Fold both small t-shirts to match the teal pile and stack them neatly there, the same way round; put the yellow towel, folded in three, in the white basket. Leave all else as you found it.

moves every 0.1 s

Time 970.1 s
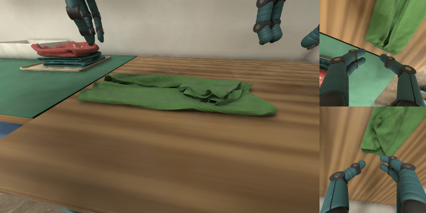C536 R552500297509599509465495593033t500475645i512524647m488524647e619439274 L458502330501600507520506402033t500526645i512476647m488476647e393454288 E500536

R531495504498483495500 L488493508500485497500
R531496504498484495500 L488494508500484497500
R531496504497484495500 L488493507500484497500
R532496504497484495500 L487493507499484497500
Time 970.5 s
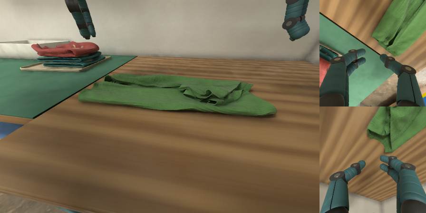C536 R565498299513599508443501582033t500475645i512524647m488524647e626438264 L453499333504600507542505409033t500526645i512476647m488476647e391453285 E500536

R533496503498484495500 L487494507499484497500
R533497503498484495500 L487495506500484497500
R533498502498484495500 L486496505500484497500
R533498502498484495500 L485496505500484497500
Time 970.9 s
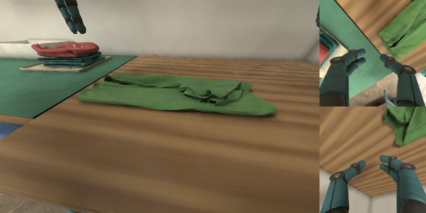C536 R580496300518598508426508567033t500475645i512524647m488524647e631438254 L447497336507599508563501422033t500526645i512476647m488476647e387452283 E500536

R530498502498486496500 L486497504500486497500
R525499501498488497500 L488498503500488497500
R519500501499491497500 L491500502500491498500e495495494
R514500501499494497500 L494500502500493499500e497495496
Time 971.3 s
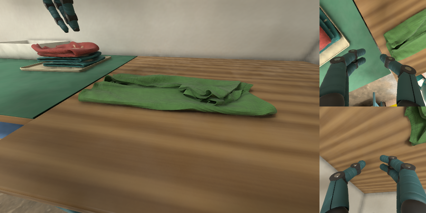C536 R591496301522597510416514552033t500475645i512524647m488524647e634437246 L442496337510599509576498435033t500526645i512476647m488476647e384451279 E500536

R508500500499496499500 L497500501e499499499
Le499503500
hold
hold
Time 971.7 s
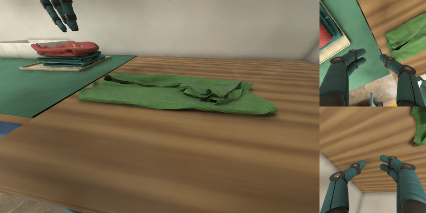C536 R593495301522597510414515549033t500475645i512524647m488524647e634437244 L441495337510599509578498437033t500526645i512476647m488476647e384451279 E500536

hold
hold
R499501500
hold
hold
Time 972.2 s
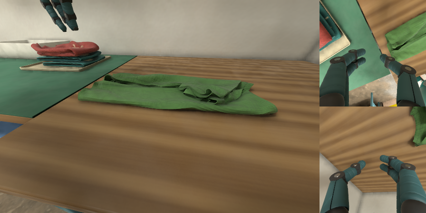C536 R593495301522597510414515549033t500475645i512524647m488524647e634437244 L441495337510599509578498437033t500526645i512476647m488476647e384451279 E500536

hold
R500501500e499497501 L500501500
R500502500e499493501 L500502500e501496499
Re499489501 Le501493498
R500502500e499487502 L500502500499500500500e501490497
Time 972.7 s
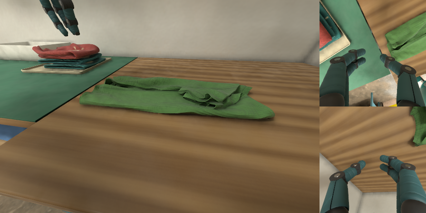C536 R593499300522597510414515549033t500475645i512524647m488524647e634438244 L441499337510599509578498437033t500526645i512476647m488476647e384452278 E500536

Re498484502 Le502487497
R500501500e498482502 Le502486496
R500500500e498483502 Le502487495
Re498485501 L500500500e503487495
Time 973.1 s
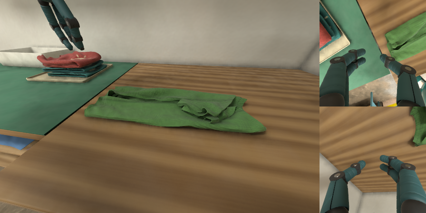C536 R592508300522597510414515549033t500475645i512524647m488524647e633440244 L442508336510599509578498437033t500526645i512476647m488476647e385455275 E500536

R500500500e498488501 L500500500e502490496
R500499500e499492500 L500498500501500500500e502493497
L500500500
hold
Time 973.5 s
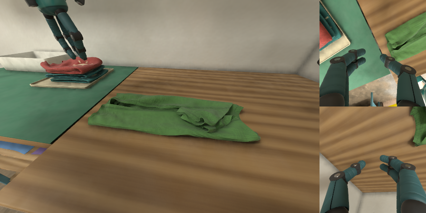C536 R592513299522597510414515549033t500475645i512524647m488524647e633442243 L442513335510599510578498437033t500526645i512476647m488476647e386458274 E500536

R500501499
hold
hold
L499499499
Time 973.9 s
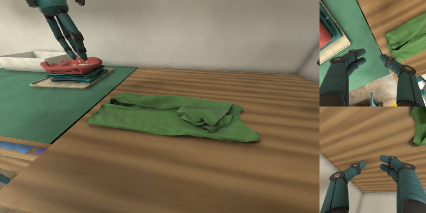C536 R592513299522597510414515549033t500475645i512524647m488524647e633442243 L442513335510599509578498437033t500526645i512476647m488476647e386458274 E500536

R498499502 L497500498500499500500 B500500498
R496499503500499500500 L494500497 B501500494
R494500505500498500500 L491500495500498500500 B501500491
R491500507500497500500 L489499493500497500500 B501500488
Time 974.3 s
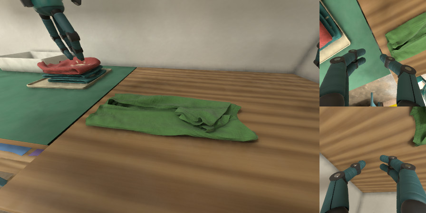C536 R591513300522597510414515548033t500475645i512524647m488524647e632442245 L439513334510599509579498438033t500526645i512476647m488476647e384457272 E500536

R489500508500497500500 L487499491500497500500 B502501485
R488499508501497500500 L484499490500497500500 B502501481
R486500510500496500500 L482500489500496500500 B502500480
R485500510500496500500 L481500487500496500500 B503500479
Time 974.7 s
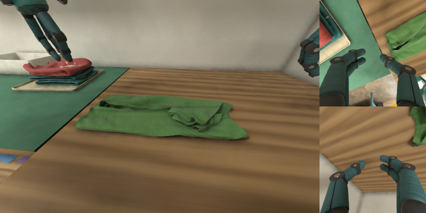C536 R586513304522597511411515543033t500475645i512524647m488524647e630443251 L433513330509599510582498442033t500526645i512476647m488476647e379456266 E500536

R485500510500495500500 L482499486500495500500 B503501478
R484499510500495500500 L481500487499495500500 B503501477
R484499510500496500500 L481500487499496500500 B502500478
R485499509501496500500 L483499487500496500500 B502500480
